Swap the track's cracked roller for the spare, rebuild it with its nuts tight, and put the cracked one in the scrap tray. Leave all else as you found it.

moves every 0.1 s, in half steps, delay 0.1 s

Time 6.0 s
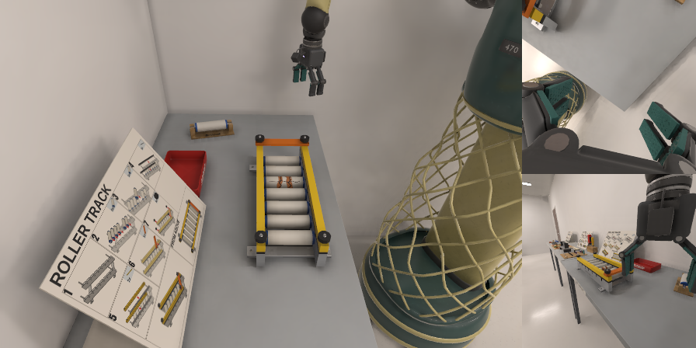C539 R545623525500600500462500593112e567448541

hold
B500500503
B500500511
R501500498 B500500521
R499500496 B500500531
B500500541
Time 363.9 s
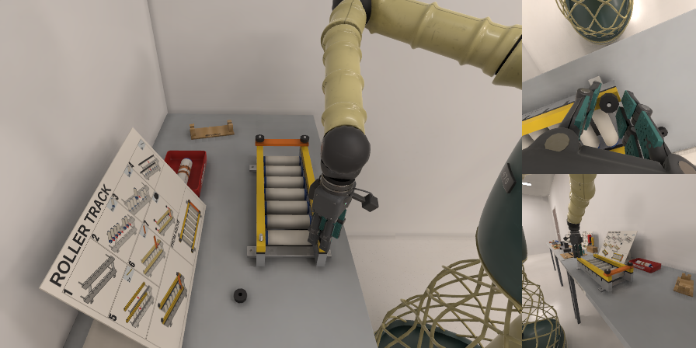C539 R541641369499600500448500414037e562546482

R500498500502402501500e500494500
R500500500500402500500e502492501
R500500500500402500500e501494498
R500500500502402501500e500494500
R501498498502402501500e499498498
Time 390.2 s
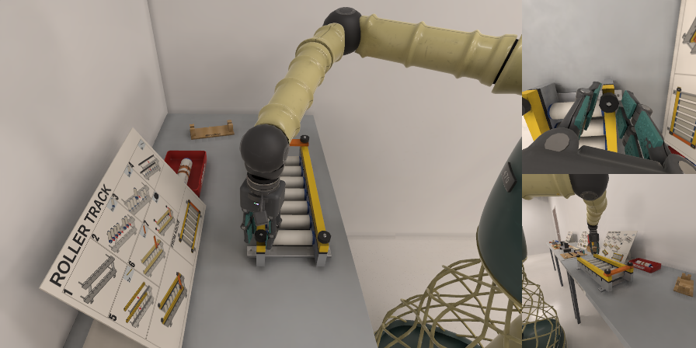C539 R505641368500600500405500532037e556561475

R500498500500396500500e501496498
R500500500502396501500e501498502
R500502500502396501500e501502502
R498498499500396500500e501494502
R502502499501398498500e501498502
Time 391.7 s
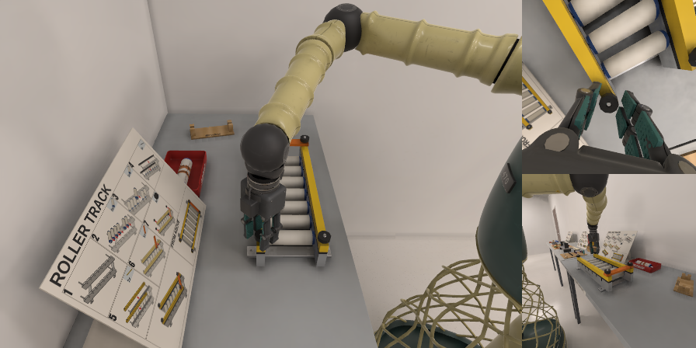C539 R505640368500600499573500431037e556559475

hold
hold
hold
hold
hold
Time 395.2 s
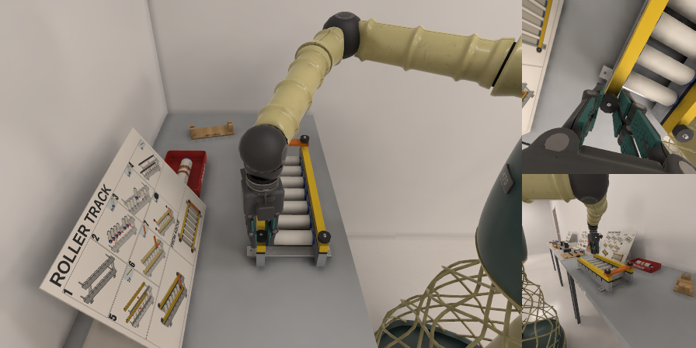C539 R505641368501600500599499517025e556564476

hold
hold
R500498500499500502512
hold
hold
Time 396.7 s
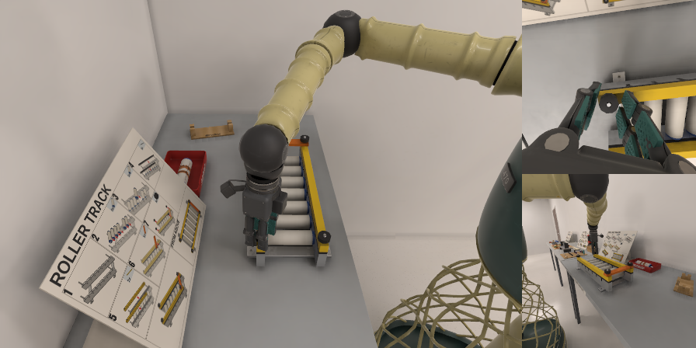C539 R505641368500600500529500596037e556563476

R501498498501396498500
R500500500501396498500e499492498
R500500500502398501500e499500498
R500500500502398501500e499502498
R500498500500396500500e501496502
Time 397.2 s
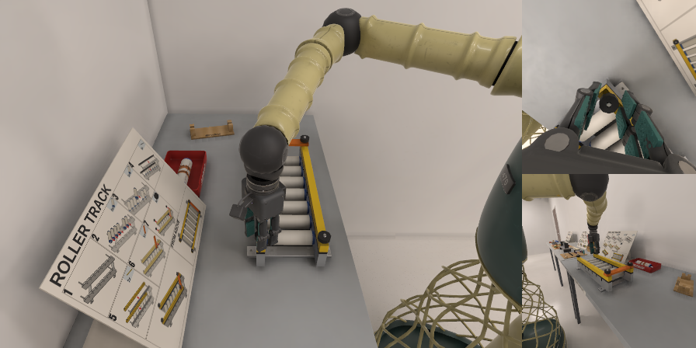C539 R505641368501600501444500583037e556562475

R501500498500396500500e501496502
R500500500500396500500e501496502
R500500500500396500500e501498498
R500498500500398500500e500496500
R502500499502398501500e500500500
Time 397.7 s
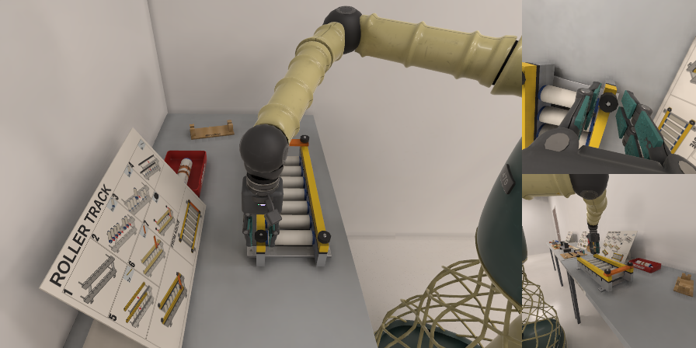C539 R505641368500600500401500490037e556560475

R498498499502396501500e499494498
R502504499500396500500e501502502
R500498500500396500500e502498501
R500500500500398500500e500498500
R501500498500400500500e501500502
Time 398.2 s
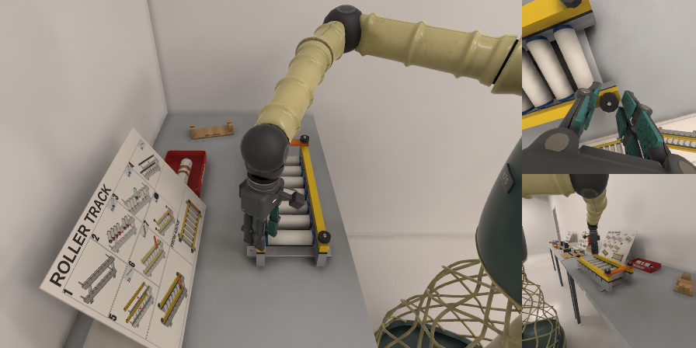C539 R505641368499600500453500412037e556560475

R498496499502402501500e499494498
R502504501502402501500e500500500
R500498500500400500500e501500502
R500498500500400500500e501498498
R501502498500406500500e500500500
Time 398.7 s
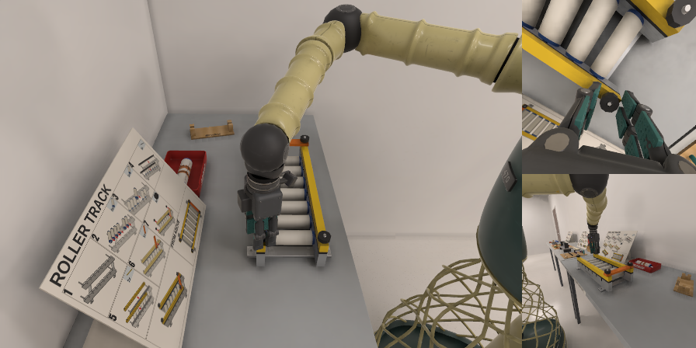C539 R505640368499600499535500406037e556560475

R500498500500440500500
R500496500502478501500
hold
R498498499500500500463
hold
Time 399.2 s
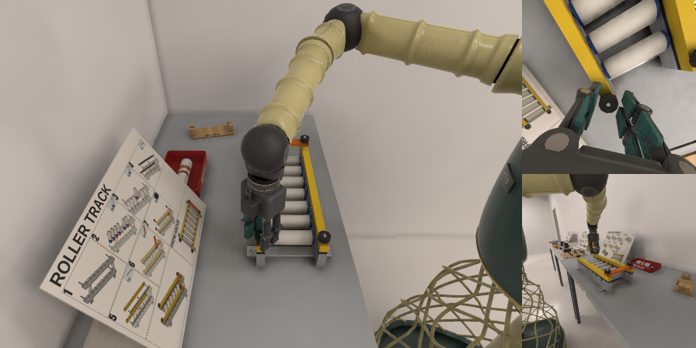C539 R505641368500600500573500432037e556559475

R500500500
hold
hold
hold
R500500500500542500500e500506500
R500500500500584500500e499506498
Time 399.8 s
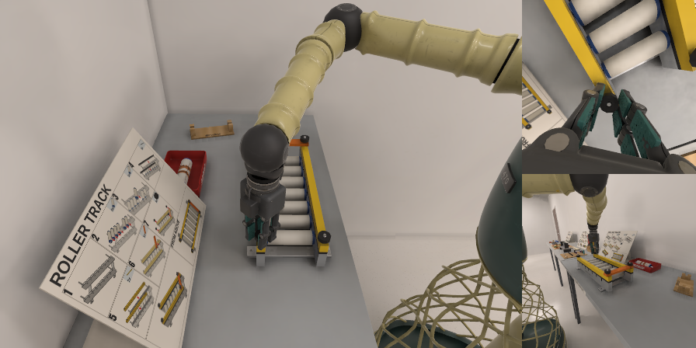C539 R505641368500600499570500429025e556559475

R500500500500598500500e499502498
R500500500500598500500e499502498
R500500500499598502500e501502502
R500500500499600502500e500502500
R500500500498600499500e500502500
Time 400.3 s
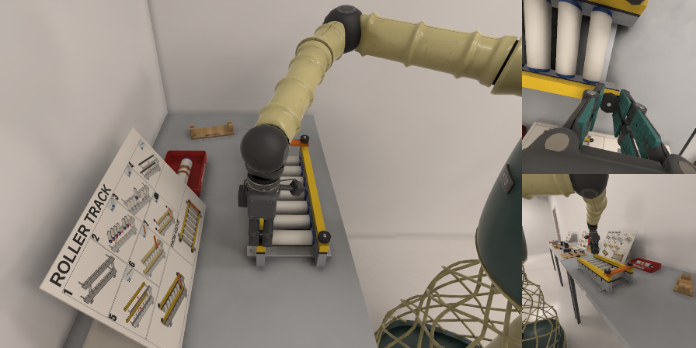C539 R505641368499600500486500401025e556560475

R500500500498602499500e501502502
R500500500499604502500e500502500
R500500500499604502500e500504500
R500500500498604501500e503504505
R500500500498602501500e502502501
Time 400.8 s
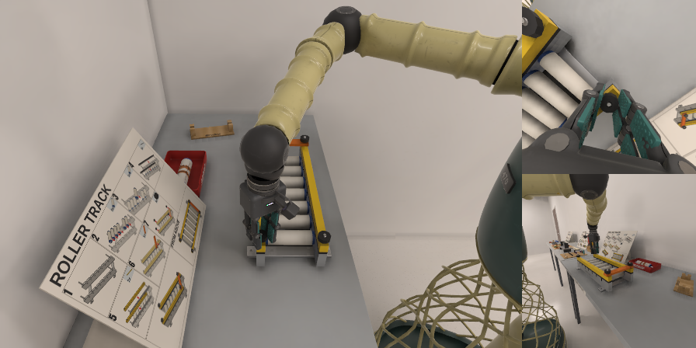C539 R505641368500600501410500456025e556560475

R500500500499604502500e501502502
R500500500499604502500e501506502
R500500500499604502500e500502500
R500500500499604502500e501506502
R500500500499602502500
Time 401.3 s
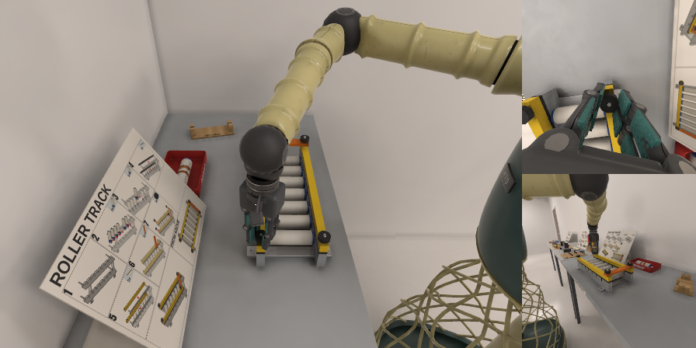C539 R505641368501600501413500550025e556561475

R500500500499602502500e503500505
R500500500499604502500e501504502
R500500500499604502500e501508502
R500500500499604502500
R500500500499604502500e501506502
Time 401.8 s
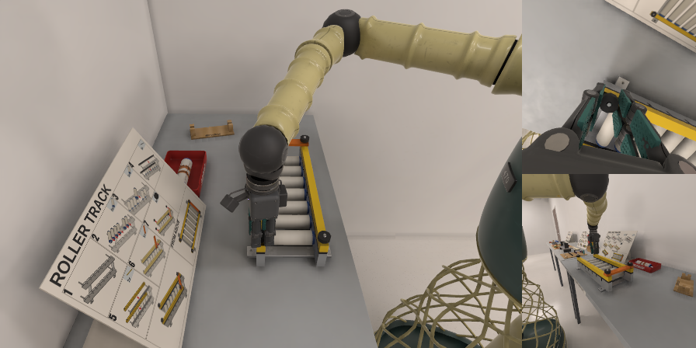C539 R505641368501600500493500600025e556562475

R500500500499604502500
R500500500498604501500e501506502
R500500500498604501500e503508505
R500500500498602501500e503506505
R500500500498602501500e503504505
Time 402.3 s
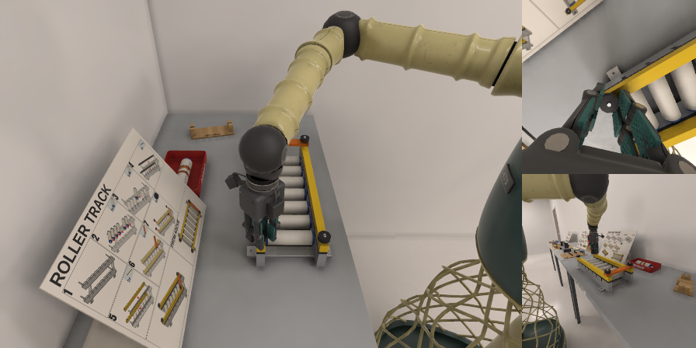C539 R505641368501600500579499561025e556563475

R500500500499602502500e501504504
R500500500499574502500
R500500500499532502500
hold
hold
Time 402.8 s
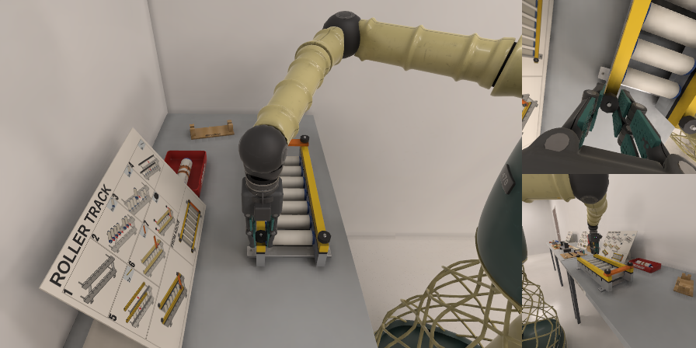C539 R505641368501600500600499503025e556563475

R500500500499500502512
hold
hold
hold
R500498500500486500500e499504502
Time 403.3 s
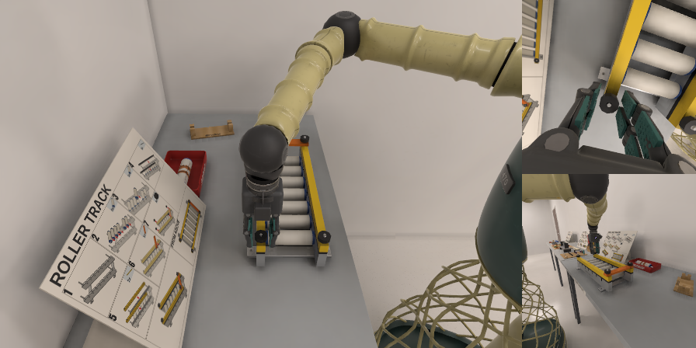C539 R505641368500600500600500503037e556563476

R500500500500446500500e498502499
R500500500500412500500e500498500
R501500498500400500500e499498498
R501500498502398501500e498498499
R500500500502396501500e498498499
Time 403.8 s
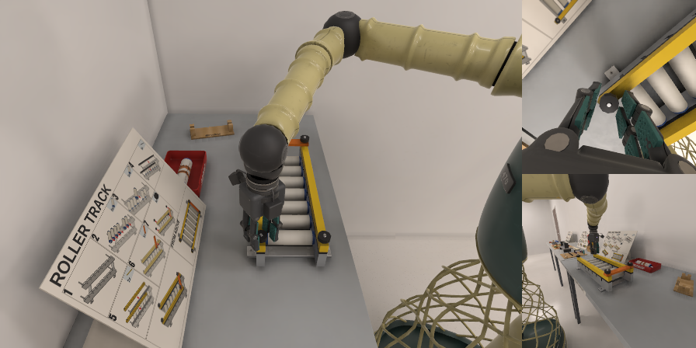C539 R505641368501600500577500563037e556563476

R500500500500396500500e499498502
R500500500500396500500e500496500
R500500500502396501500e499494498
R501498498502398501500e498496499
R501498498501398498500
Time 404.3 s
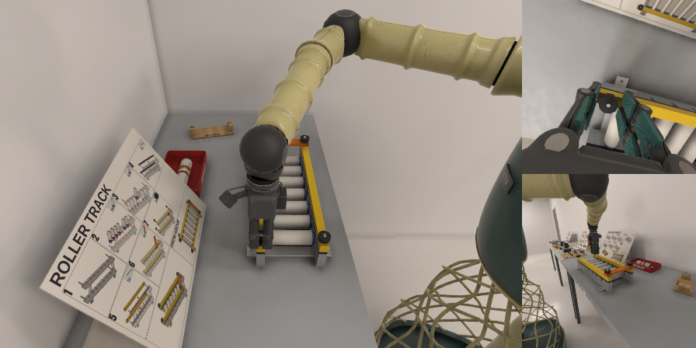C539 R505641368500600500500500600037e556563475

R500498500500396500500e500492500
R500502500502396501500e500502500
R500500500502396501500e499500498
R500498500500396500500e501496502
R501498498500398500500e501496498
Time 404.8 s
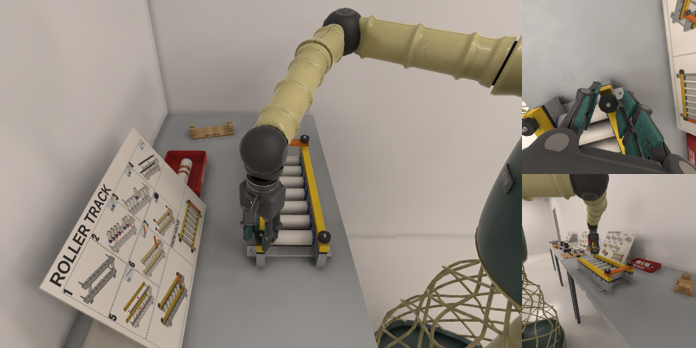C539 R505641368500600501412500547037e556562475

R500500500502398501500e500496500
R502502501502396501500e501500502
R500498500500396500500e501494502
R502502499501398498500e501498502
R498500499500398500500e501498502
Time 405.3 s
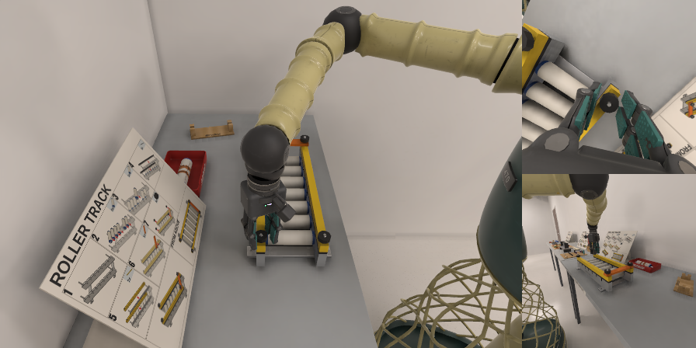C539 R505641368500600500412500453037e556561475

R498500499502396501500e500498500
R500498500502396501500e501496502
R502500499500398500500e501500502
R500498500500402500500e502496501
R500502500502402501500e501498502
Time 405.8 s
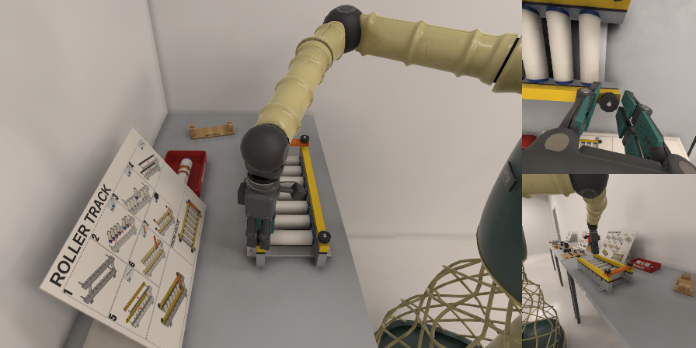C539 R505640368499600499490499401037e556560475

R501500498502402501500e500502500
R498496499500402500500e501496502
R502502499501406498500e500500500
R500500500500438500500
R500500500500478500500
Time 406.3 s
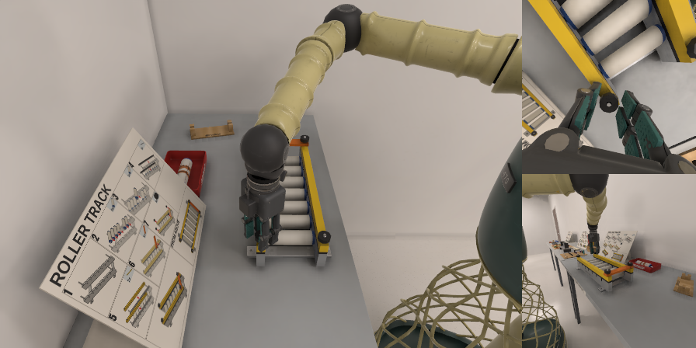C539 R505641368500600499570500429037e556559475

hold
R500500500500500500463
hold
hold
hold
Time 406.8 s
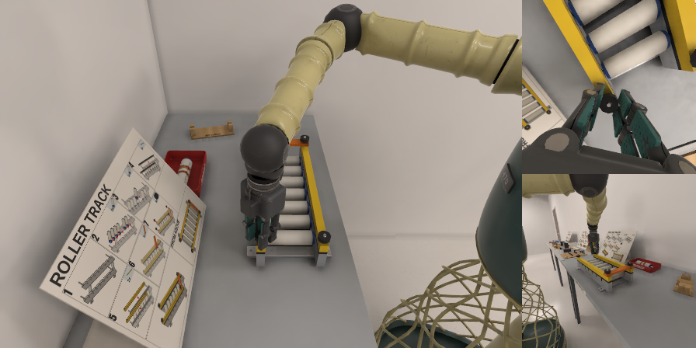C539 R505641368500600499573499432025e556559475

hold
hold
R498498499500542500500e500500500
R498500499500584500500e500502500
R498500499500598500500e500502500
R498500499500598500500e498502499
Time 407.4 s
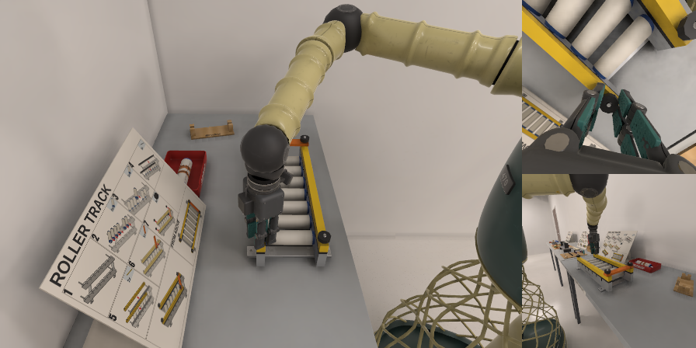C539 R505641368500600500541500409025e556559475

R500500500500600500500e500502500
R498500499500600500500e499502498
R500498500499600502500e501504502
R500500500498604501500e501502502
R500500500498604501500e503502505
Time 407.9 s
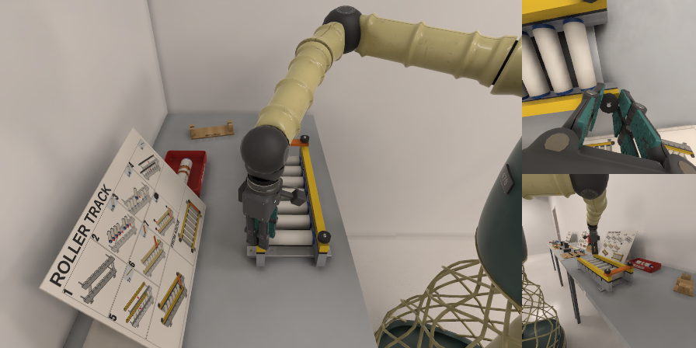C539 R505641368500600500450500413025e556560475

R500500500498604501500e502504501
R500500500498604501500e501502502
R500500500499604502500e500504500
R500500500499604502500e500502500
R500500500499604502500e503506505
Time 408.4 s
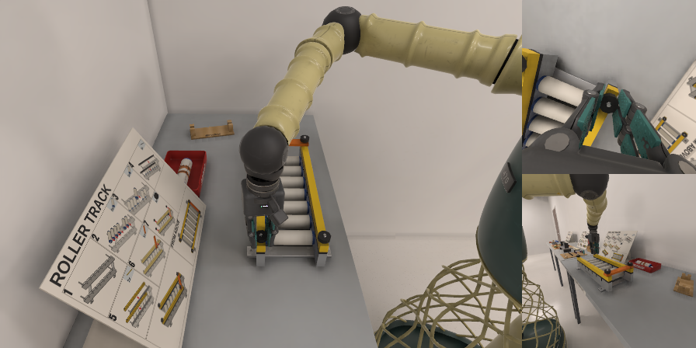C539 R505641368500600501401501483025e556560475

R500500500499604502500e503504505
R500500500499604502500e503502505
R500500500499604502500e501504502
R500500500499604502500e501502502
R500500500499604502500e501504502
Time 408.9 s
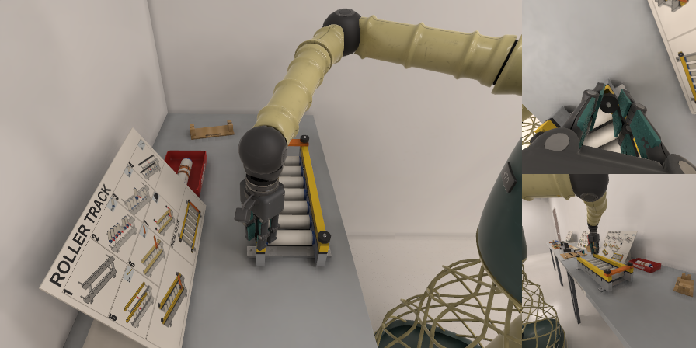C539 R505641368501600501439500579025e556562475

R500500500499602502500e501506502
R500500500499602502500e501506502
R500500500499604502500
R500500500499604502500e501502502
R500500500499604502500e501508502
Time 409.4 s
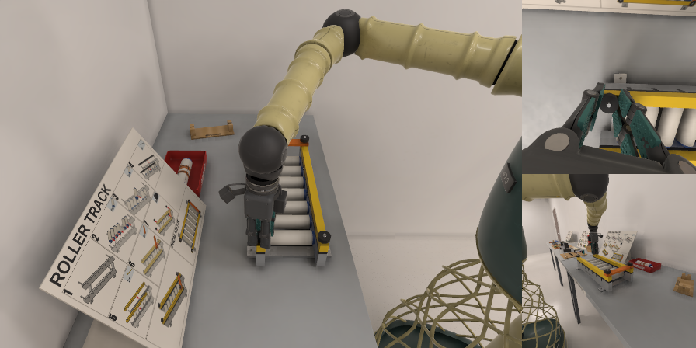C539 R505641368501600500523500597025e556562475

R500500500499604502500e501506502
R500500500499602502500e501502502
R500500500499604502500e501502502
R500500500499602502500e501504502
R500500500499572502500
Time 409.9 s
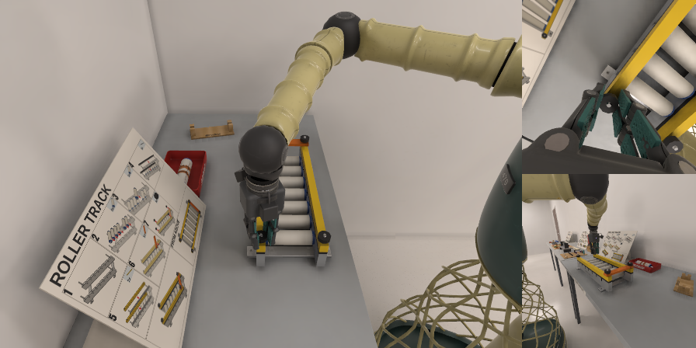C539 R505641368501600500597499526025e556564476

R500500500499530502500
hold
hold
R500500500499500502512
hold
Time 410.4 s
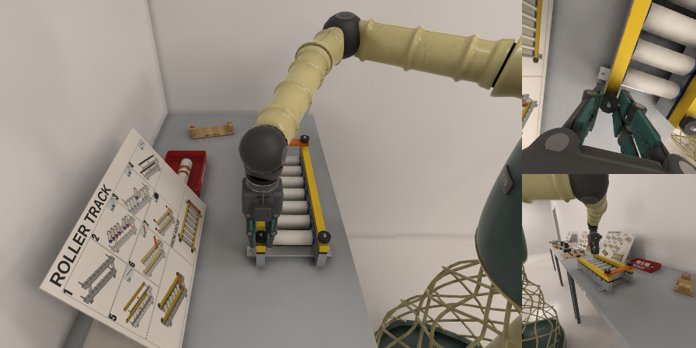C539 R505641368501600500600499504025e556564476

hold
hold
R501498498500486500500
R501498498500448500500
R500500500500414500500e498502499
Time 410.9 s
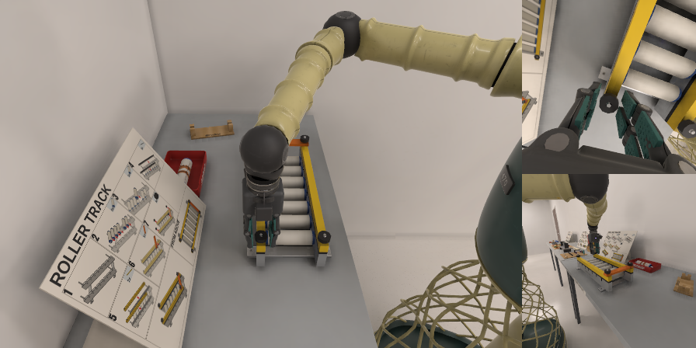C539 R505641368500600499599500513037e556564476

R500500500500398500500e500508500
R500500500502396501500e498502499
R500500500502396501500e498498499
R501500498500396500500e498498499
R500500500500396500500e499498498
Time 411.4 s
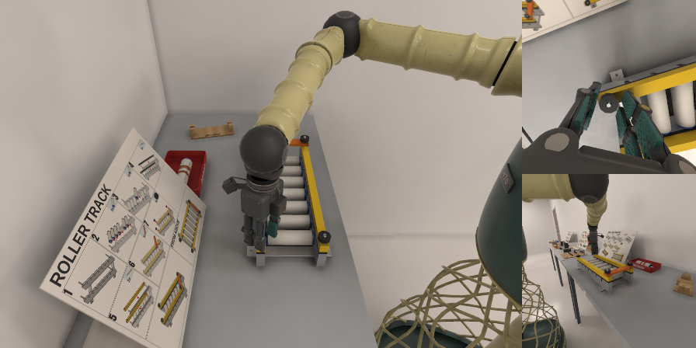C539 R505641368500600500547500588037e556563476

R500500500502398501500e498496499
R500500500502398501500e499496498
R501498498502396501500e499494498
R500498500500396500500e499496498
R500498500501396498500
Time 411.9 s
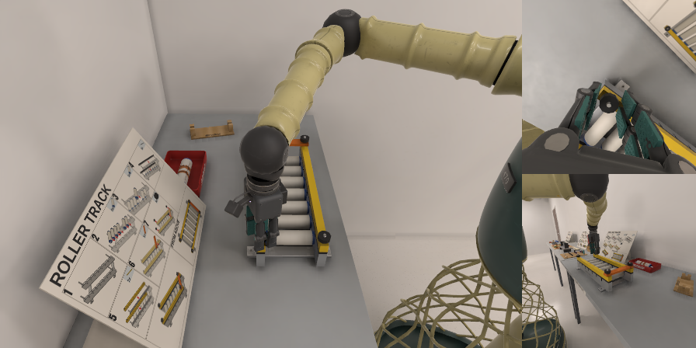C539 R505641368500600500462500592037e556562475

R500500500502396501500e497494495
R501500498502396501500e500504500
R500500500500396500500e501502502
R500498500500398500500e501496502
R501502498500398500500
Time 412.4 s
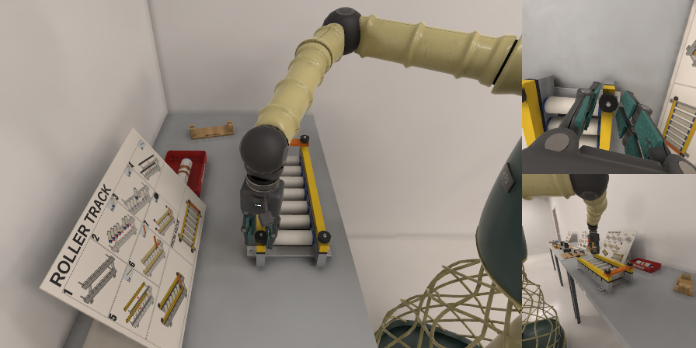C539 R505641368500600500400500509037e556561475

R501502498502396501500e500498500
R500498500502396501500e501502502
R502500501500396500500e502500501
R500498500500396500500e500496500
R500500500502398499500e499502498
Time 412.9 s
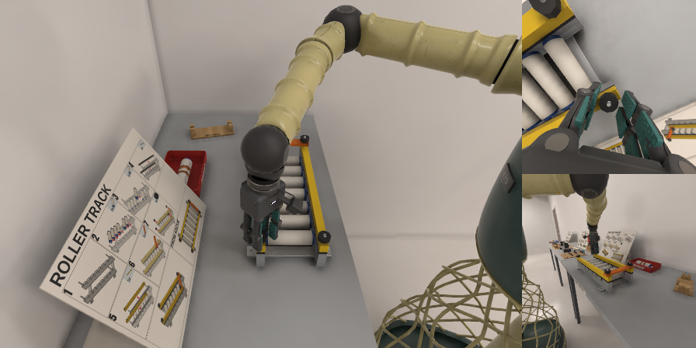C539 R505641368499600500430499429037e556560475

R498500499500400500500e501498502
R502506499500400500500e501504502
R499498502500402500500e502496501
R500502500500402500500e500500500
R498498499500402500500e501498502
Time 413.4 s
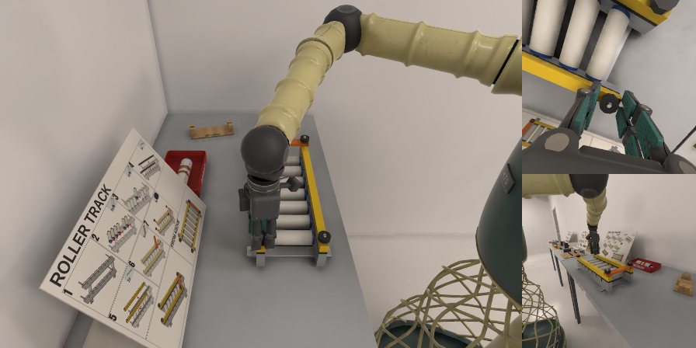C539 R505642368500600500526500403037e556560475

R498500499500406500500e500496500
R502504499500438500500
R498498499500478500463
hold
R501498498500500500500
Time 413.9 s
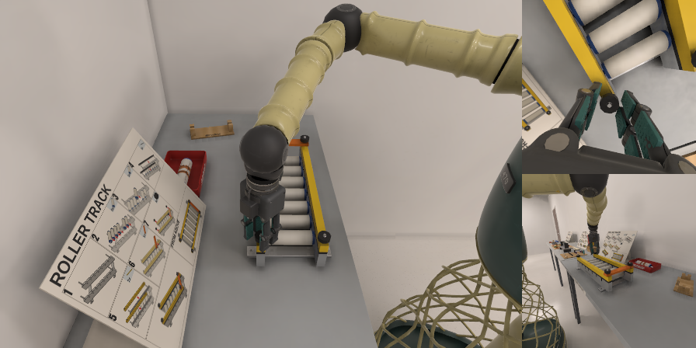C539 R505641368500600499573499432036e556559475

hold
hold
hold
R500498500500542500500e501504502
R500498500499584502500e501504502
R500498500499598502500e501502502
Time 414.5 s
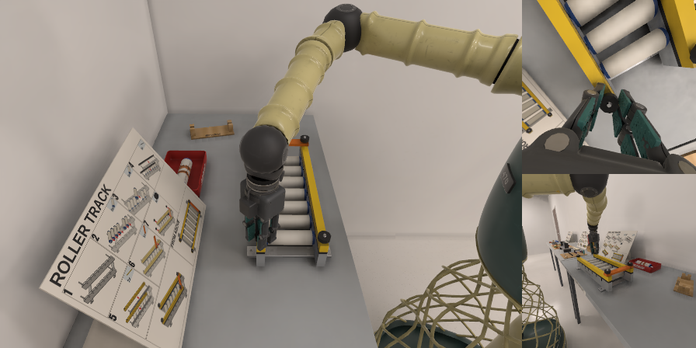C539 R505641368500600499564499423025e556559475

R500498500500598500500e500504500
R500498500500598500500
R500498500499600502500e501500502
R500498500499600502500
R500498500499600502500e500504500
